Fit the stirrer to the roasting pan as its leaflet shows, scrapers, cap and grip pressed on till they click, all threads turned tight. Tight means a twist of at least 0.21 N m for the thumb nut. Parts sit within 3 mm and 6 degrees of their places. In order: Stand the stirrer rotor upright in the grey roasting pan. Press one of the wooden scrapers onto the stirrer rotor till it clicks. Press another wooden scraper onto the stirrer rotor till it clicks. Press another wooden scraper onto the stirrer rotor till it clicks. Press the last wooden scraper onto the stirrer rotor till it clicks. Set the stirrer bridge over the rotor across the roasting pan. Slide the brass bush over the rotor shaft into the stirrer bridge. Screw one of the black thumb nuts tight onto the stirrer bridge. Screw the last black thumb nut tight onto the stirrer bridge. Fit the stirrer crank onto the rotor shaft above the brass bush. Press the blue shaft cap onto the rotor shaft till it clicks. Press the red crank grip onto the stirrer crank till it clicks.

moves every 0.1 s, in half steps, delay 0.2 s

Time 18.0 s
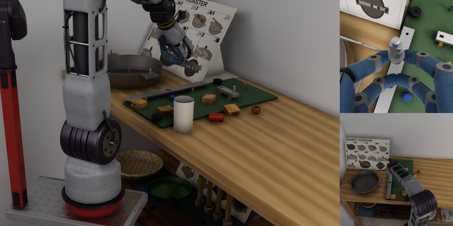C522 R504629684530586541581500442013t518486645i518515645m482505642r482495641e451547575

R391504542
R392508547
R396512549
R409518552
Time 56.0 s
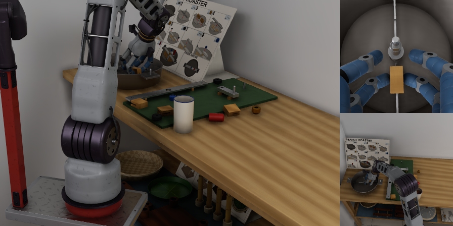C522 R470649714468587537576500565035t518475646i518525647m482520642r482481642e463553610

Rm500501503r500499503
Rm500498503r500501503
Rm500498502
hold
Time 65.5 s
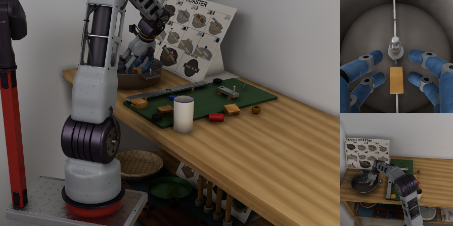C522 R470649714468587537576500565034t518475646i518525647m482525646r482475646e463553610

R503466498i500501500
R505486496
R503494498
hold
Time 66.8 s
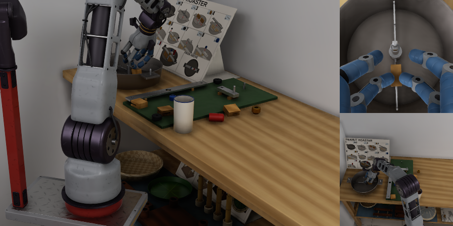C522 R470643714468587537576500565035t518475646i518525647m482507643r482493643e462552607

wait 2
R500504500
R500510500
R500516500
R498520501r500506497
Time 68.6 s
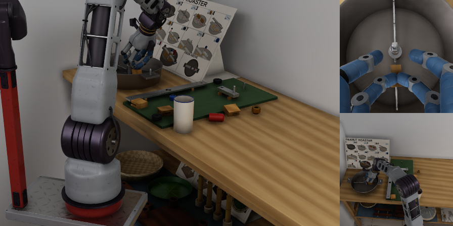C522 R470643714469588537576500565035t518475646i518525647m482507644r482494644e462552607

hold
hold
R500506500
R500514500
R498522501
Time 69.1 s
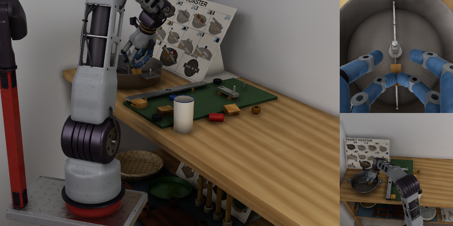C522 R471643714468587537576500565035t518475646i518525647m482507644r482494644e462552607

R497528502r500506497
R495536504m500490496r500509495
R495542504m500487496r500513495
R497542502m500489498r500512497
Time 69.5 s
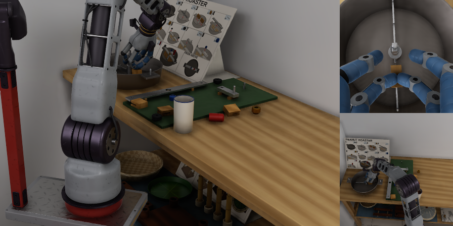C522 R470644714469587538576499565035t518475646i518525647m482507643r482495643e462552608

R496540501m500491501r500510500
R496532498r500509501
R498520497
R498512497
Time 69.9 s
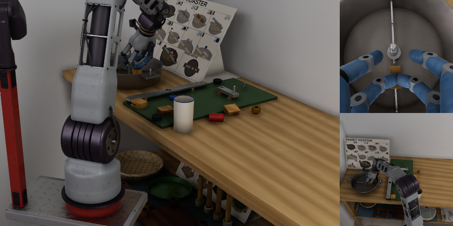C522 R471644714470588538576499564035t518475646i518525647m482506642r482495642e462552608

R499504498
R499498498m500494497r500503498
R500494500
R500494500
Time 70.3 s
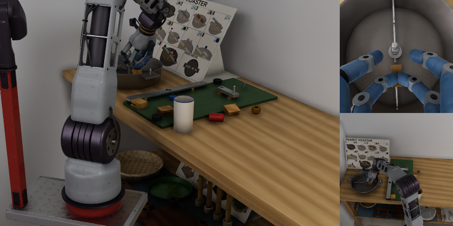C522 R471643714469588537576500565035t518475646i518525647m482507646r482496645e462552607

hold
Rr500505497
hold
Rt500503500i500497500m500515502r500485502
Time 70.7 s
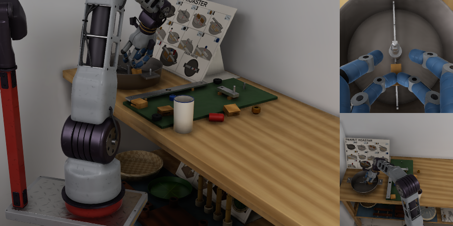C522 R471643714468587537576500565035t518475646i518525647m482506644r482494644e462552607

Rt500501500i500499500m500519502r500481502
R500502500499500498500
Rt500499500i500501500
R498502501499498498500t500499500
R498502501498498497500
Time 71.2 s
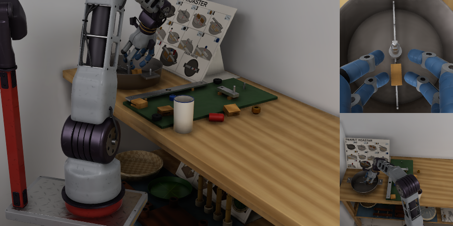C522 R471643714469588537576500565032t518476646i518524647m482522646r482479646e462552607

hold
R500500500499500498500
R500502500
R498506501
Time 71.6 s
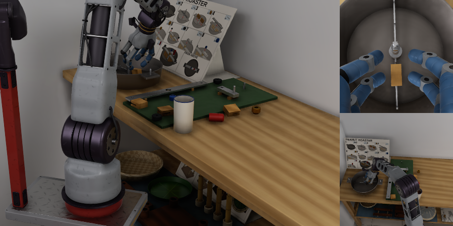C522 R470643714470589535576500565033t518475646i518525647m482525646r482475646e462552608

R500512500
R500516500
R500518500
R500518500
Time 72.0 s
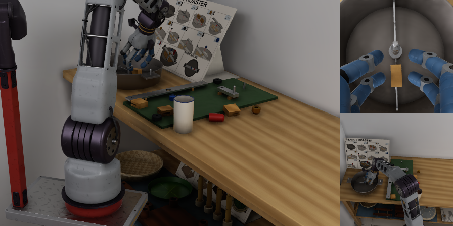C522 R470645714470589535576499565033t518475646i518525647m482525646r482475646e462552609

R500516500
R500510500497500500500
hold
hold
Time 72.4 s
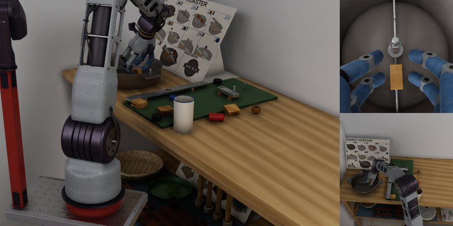C522 R470648714470589535576499565033t518475646i518525647m482525646r482475646e462553610

hold
Rm500490501r500511500
Rm500482494r500518494
Rm500482494r500518494
Rm500482492r500517492
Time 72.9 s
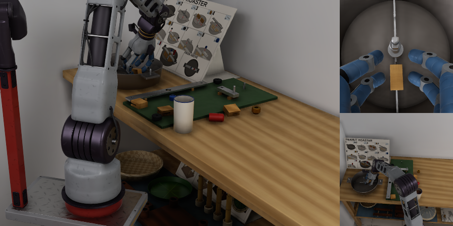C522 R470649714470589534576500565033t518475646i518525647m482521647r482480646e462553610

Rm500483492r500517492
hold
hold
hold
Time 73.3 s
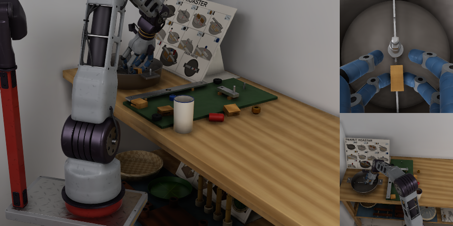C522 R470648714470589534576500565033t518475646i518525647m482515644r482486644e462553610

hold
R500496500506498505500
R498492501512498509500
R497494500513500510500
R498498501511500512500
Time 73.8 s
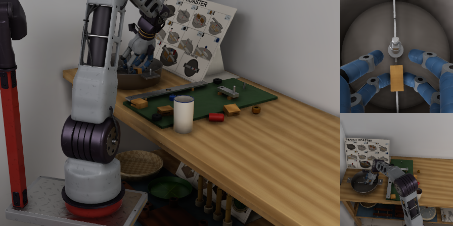C522 R470648714469588536575500566033t518475646i518525647m482514644r482486644e463553610

R500498500509500508500
R500498500506500505500
hold
hold
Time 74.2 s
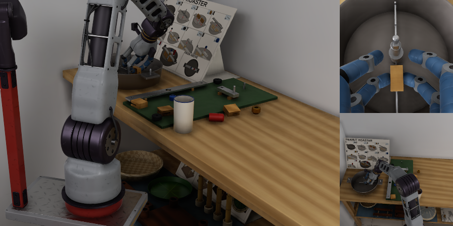C522 R470647714462582543575500566034t518475646i518525647m482514644r482486644e463552608

hold
R498502501
R498504501
R498506501
R498506501
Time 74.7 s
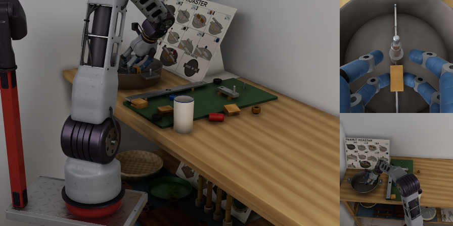C522 R469647714462581544575500566034t518475646i518525647m482514644r482486644e464552608

R500504500
R502504499
R502504499
R500506500
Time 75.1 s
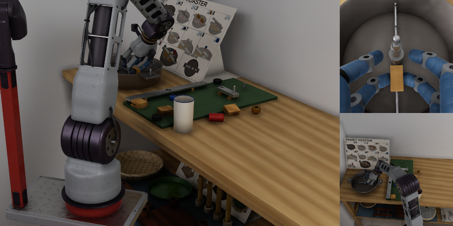C522 R469648715462581544575500566034t518475646i518525647m482514644r482486644e464552608

hold
hold
hold
Rm500509499r500490499
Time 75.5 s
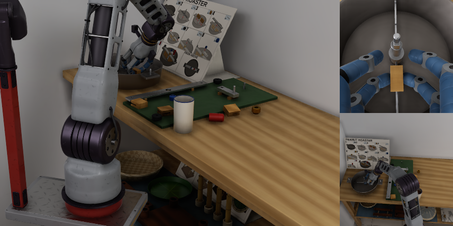C522 R469649714462581544575500566034t518475646i518525647m482514644r482486644e464552609

Rm500508498r500492498
Rm500508498r500492498
Rm500510501r500492501
Rm500505503r500497503
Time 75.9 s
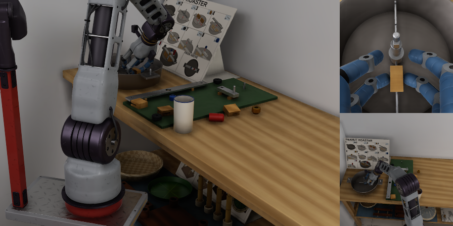C522 R469649714462581544575500566034t518475646i518525647m482520642r482480642e464552609

Rm500501503r500501503
Rm500499503r500502503
Rm500498502
hold
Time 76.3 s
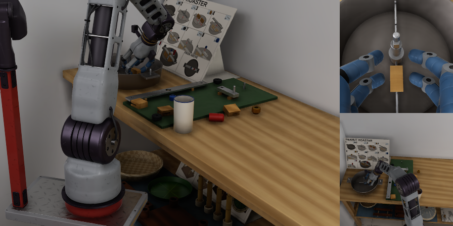C522 R469649714462581544575500566033t518475646i518525647m482526645r482476645e464552609

hold
hold
R500478500
R500458500
R502464499
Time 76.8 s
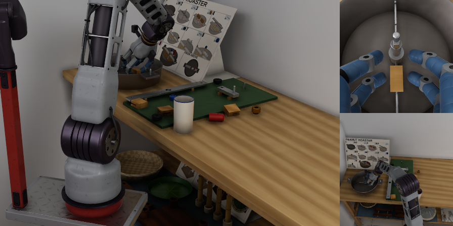C522 R469649714462581544575500566034t518475646i518525647m482524647r482477646e464552608

R503482498
hold
hold
hold
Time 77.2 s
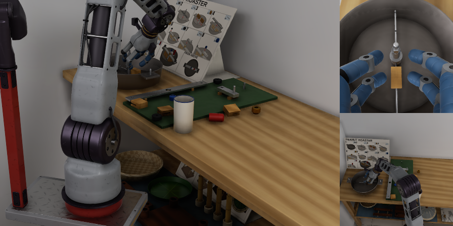C522 R470642714462581544575500566034t518475646i518525647m482524647r482477646e463551606

hold
R500500500m500490500r500510500
Rm500486498r500513498
Rm500486497r500514497
Rm500485496r500514496
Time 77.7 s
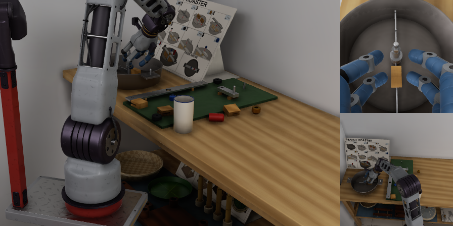C522 R470642714462581544575500566034t518475646i518525647m482517646r482484646e463551606

Rm500488497r500511497
hold
Rm500494498
hold
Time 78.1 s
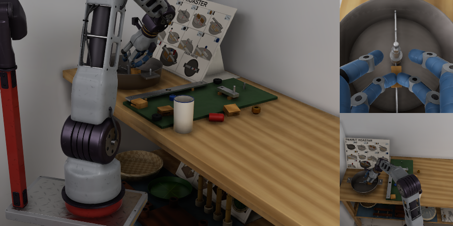C522 R470642714462581544575500566033t518475646i518525647m482506644r482494644e463551606

hold
R500504500
R500510500
R498516501
R497518502
R497518502m500493497r500506497
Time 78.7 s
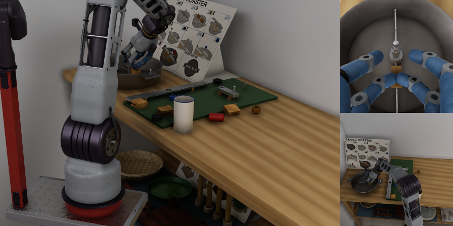C522 R470643714462581544575500566033t518475646i518525647m482506644r482494644e463552606

R497522502m500489495r500510496
R497522502m500485493r500514494
R497520502r500513495
R497512502r500513496
